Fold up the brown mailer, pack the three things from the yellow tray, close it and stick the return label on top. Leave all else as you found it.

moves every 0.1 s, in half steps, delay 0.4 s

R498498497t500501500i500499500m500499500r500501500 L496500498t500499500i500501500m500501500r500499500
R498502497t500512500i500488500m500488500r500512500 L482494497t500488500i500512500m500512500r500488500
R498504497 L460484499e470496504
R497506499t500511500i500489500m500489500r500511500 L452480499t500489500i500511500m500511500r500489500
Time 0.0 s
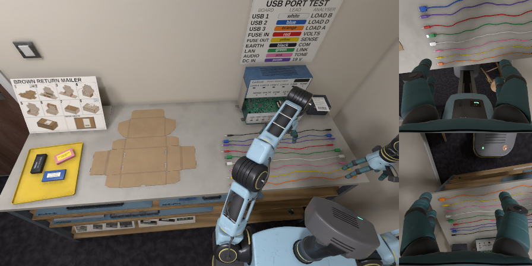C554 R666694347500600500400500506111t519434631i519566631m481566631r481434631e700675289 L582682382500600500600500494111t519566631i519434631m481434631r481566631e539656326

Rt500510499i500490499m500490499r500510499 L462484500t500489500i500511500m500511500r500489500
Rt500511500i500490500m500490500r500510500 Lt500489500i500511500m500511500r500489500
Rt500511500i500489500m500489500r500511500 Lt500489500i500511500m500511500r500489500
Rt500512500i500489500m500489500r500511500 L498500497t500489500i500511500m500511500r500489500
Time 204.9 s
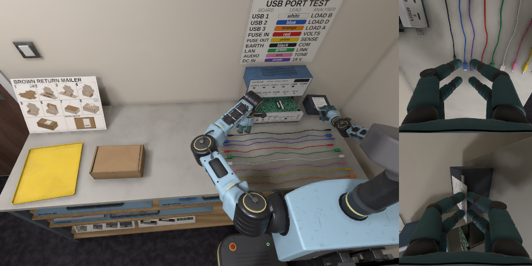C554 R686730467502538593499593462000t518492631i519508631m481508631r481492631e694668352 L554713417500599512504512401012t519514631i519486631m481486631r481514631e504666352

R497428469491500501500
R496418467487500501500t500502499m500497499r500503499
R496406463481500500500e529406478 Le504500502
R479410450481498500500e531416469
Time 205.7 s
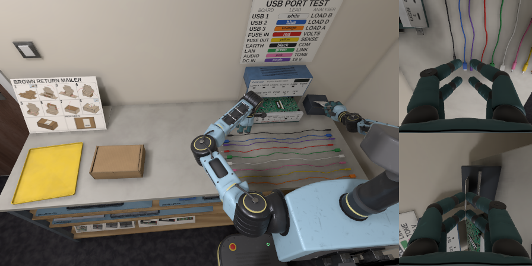C554 R686715462502543590499590457000t518494630i519507631m481507630r481493630e702652348 L554713417500599512504512401012t519514631i519486631m481486631r481514631e504666352

R377496395500494500500
R378496397500494500500
R379498398500494500500
R382498399500492500500
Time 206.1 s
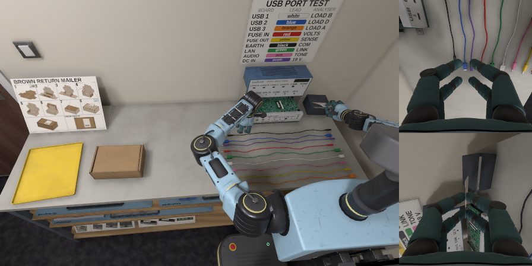C554 R673706447500550587500587450000t518494630i519507631m481507630r481493630e709646339 L554713417500599512504512401012t519514631i519486631m481486631r481514631e504665352

R384498402
R392498409501494502500e474498537
R408498423e469498540
R432498443501496502500
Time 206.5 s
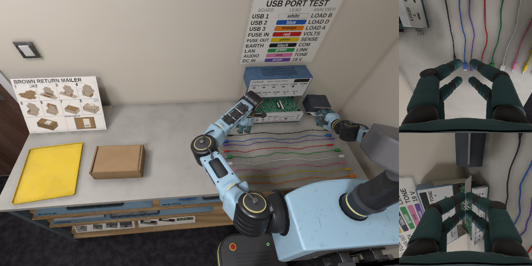C554 R656706433498550586502587450000t518494630i519507631m481507630r481493630e709647339 L554713417500599512504512401012t519514631i519486631m481486631r481514631e505665352

R459500464
hold
hold
hold
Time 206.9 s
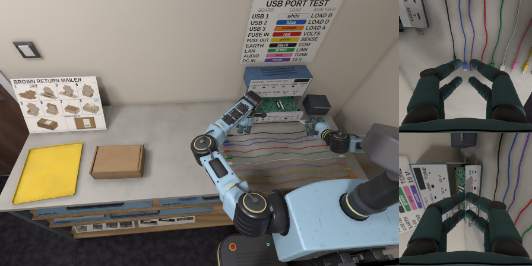C554 R639706419495550587503587450000t518494630i519507631m481507630r481493630e706648344 L554713417500599512504512401012t519514631i519486631m481486631r481514631e505665352

hold
hold
hold
R500500500
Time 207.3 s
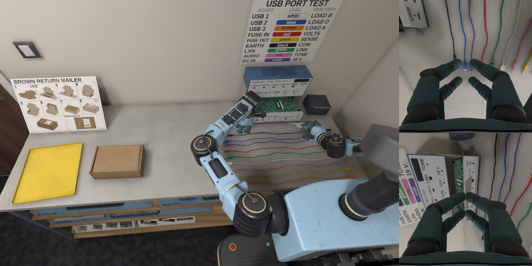C554 R634706415494550587503587450000t518494630i519507631m481507630r481493630e704648346 L554713417500599512504512401012t519514631i519486631m481486631r481514631e504666352

hold
hold
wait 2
B500503500
B500508500
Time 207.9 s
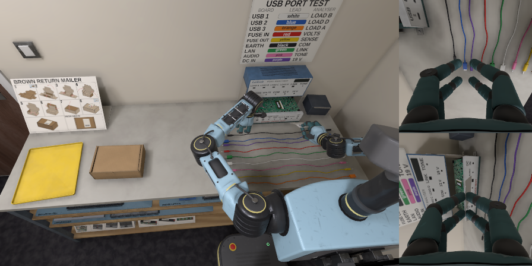C554 R634706415494550587503587450000t518494630i519507631m481507630r481493630e704648346 L554713417500599512504512401012t519514631i519486631m481486631r481514631e504666352

B499515500
R493498497499500498500 B498522501
B498529501
B498535501
B498540500
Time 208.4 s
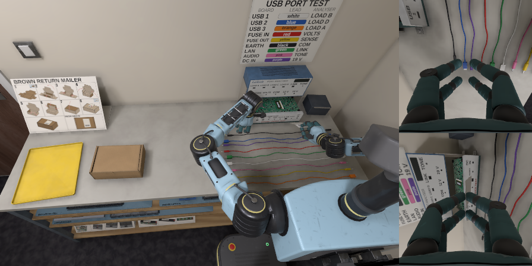C554 R632707415494550587503587450000t518494630i519507631m481507630r481493630e701648346 L552713417499599512504512401012t519514631i519486631m481486631r481514631e502666352

B498546501
B497551501
B497556501
B497561501
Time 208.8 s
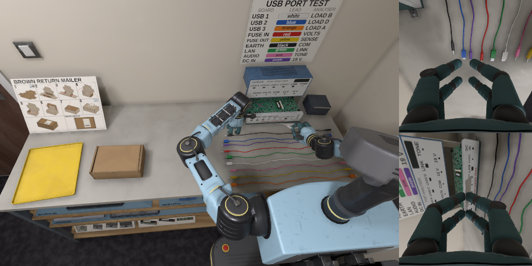C554 R617706413494550586504586450000t518494630i519507631m481507630r481493630e687648344 L538713415500599512504512401012t519514631i519486631m481486631r481514631e488666350

B497565501
B496568502
B496571502
B496573502
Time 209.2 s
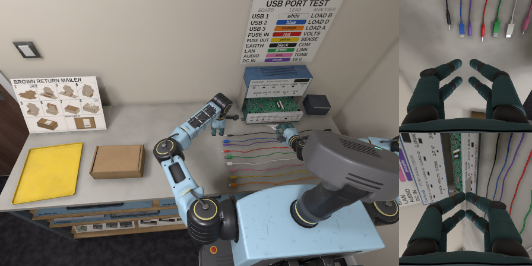C554 R595706411493550586504586450000t518494630i519507631m481507630r481493630e665648342 L515713412499599512505512401012t519514631i519486631m481486631r481514631e465666347

B496575501
B495575501
B495576501
B496576502
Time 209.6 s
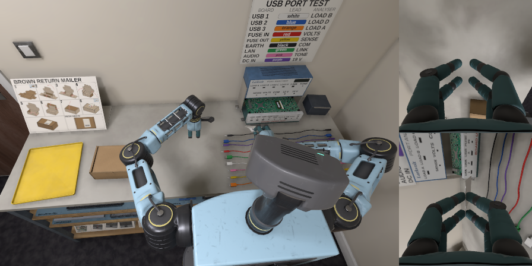C554 R566707407493550586504586450000t518494630i519507631m481507630r481493630e636648339 L486713408499599512505512401012t519514631i519486631m481486631r481514631e437666343

B496575502
B496573502
B496571501
B496569501
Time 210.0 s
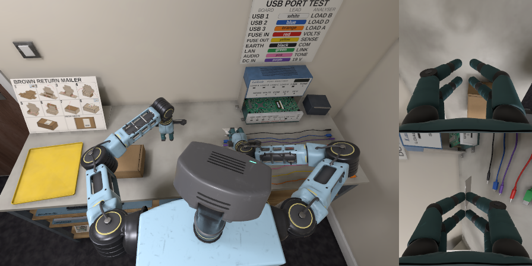C554 R534706403493550586504586450000t518494630i519507631m481507630r481493630e605648334 L455713403499599512506512401012t519514631i519486631m481486631r481514631e406666338

B496566501
B496562501
B497557501
B497553501
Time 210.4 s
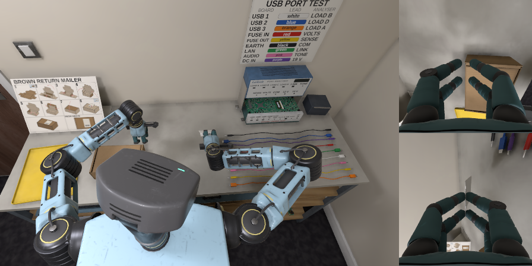C554 R508706399493550586505586450000t518494630i519507631m481507630r481493630e583648332 L428713400500599512506512401012t519514631i519486631m481486631r481514631e383666335

B498548501
B498542501
B498536501
B498530501
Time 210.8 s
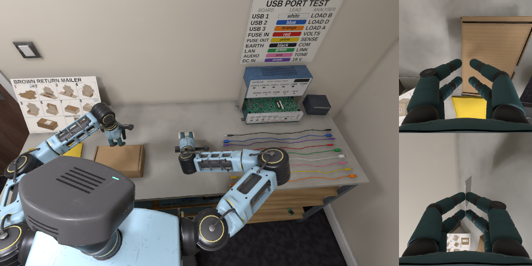C554 R483706395492550586505586450000t518494630i519507631m481507630r481493630e557648328 L403713396500599512506512401012t519514631i519486631m481486631r481514631e358666330

B499524500
B499517500
B499510500
hold
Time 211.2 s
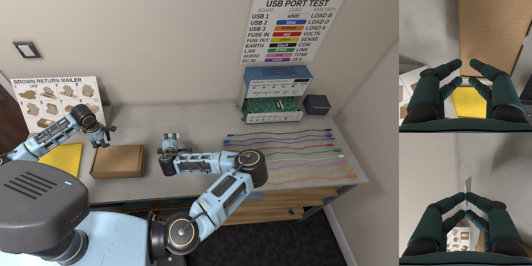C554 R464706393492550586505586450000t518494630i519507631m481507630r481493630e536648326 L385713393500599512507512401012t519514631i519486631m481486631r481514631e337666327

hold
hold
hold
hold
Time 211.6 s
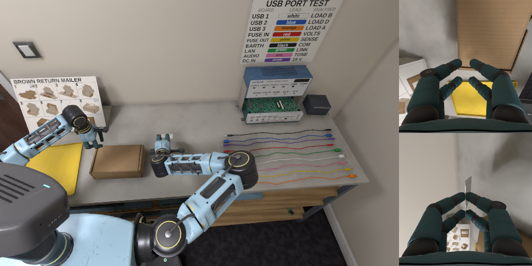C554 R459706392492550586505586450000t518494630i519507631m481507630r481493630e531648325 L380713392500599512507512401012t519514631i519486631m481486631r481514631e332666326

hold
hold
hold
R473498491 L487498501
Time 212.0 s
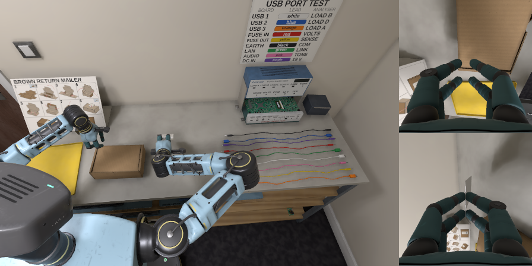C554 R460707392492550586505586450000t518494630i519507631m481507630r481493630e532648325 L381713392499599512507512401012t519514631i519486631m481486631r481514631e332666326

R443498483497500499500 L472498503
R407498475494502499500 L461498505
R386496471493502500500 L459500506
R374496467493502500500 L472500503
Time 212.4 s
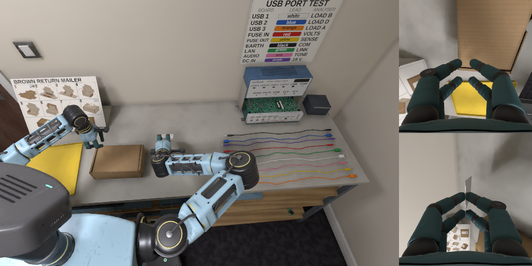C554 R460706392492550586505586450000t518494630i519507631m481507630r481493630e531648325 L380713392499599512507512401012t519514631i519486631m481486631r481514631e332666326

R370496465493502500500e380506569
R372498464493502500500e372508560
R372498464493502500500e371510549
R372496464e370514537 L499498498
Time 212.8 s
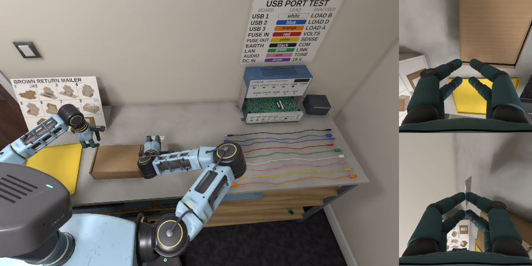C554 R447706389493553585505585448000t518494630i519507631m481507630r481493630e523648333 L375713393499599512507512401012t519514631i519486631m481486631r481514631e330665325

R375496464494502501500e373514526
R389496468e390512516
R408498472496500500500e411512508 L501498497
R442496482
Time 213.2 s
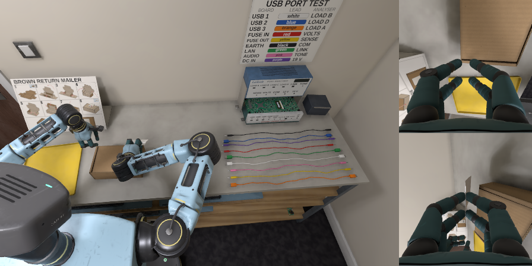C554 R423706384495556583504583444000t518494630i519507631m481507630r481493630e498650345 L374713394499599512507512401012t519514631i519486631m481486631r481514631e330665325

R470500490
R492512498498500501500
R499526503
R503538498
